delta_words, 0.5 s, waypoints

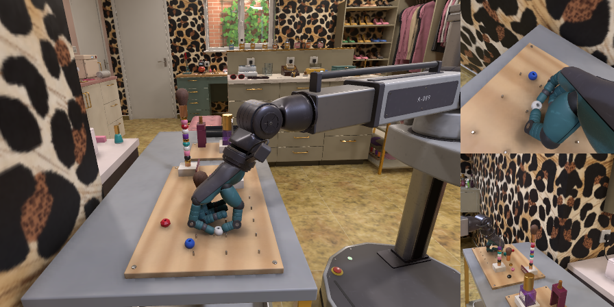R -28 320 417, 15 96 -25, -99 13 -8, 0, tips 18 34 104, 19 61 104, 6 34 81, -8 30 74, -17 31 65. Base. Camera 316, -1 35 94, 100 2 0

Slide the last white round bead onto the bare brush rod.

R right 7 up 55 away 26 cw 9 tipright 1t500501500i500498500m500498493r500499492l500500495
